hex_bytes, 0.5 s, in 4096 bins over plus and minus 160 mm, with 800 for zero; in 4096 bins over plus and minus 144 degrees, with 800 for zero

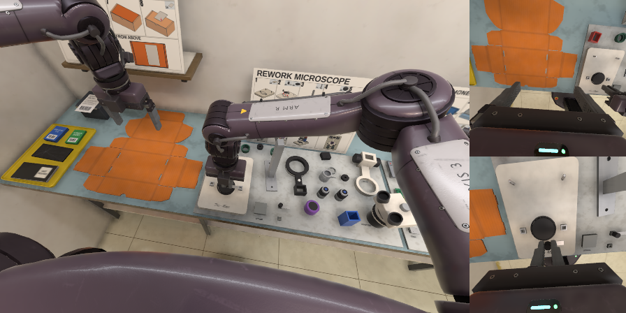R -24 573 290, 0 100 -1, 99 0 -16, 12. L -277 402 397, 0 100 0, 99 0 -17, 110. Base. Camera 665, 0 82 57, 100 0 0

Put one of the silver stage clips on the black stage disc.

8E2531892800800800FF8800800800800800800000800800800
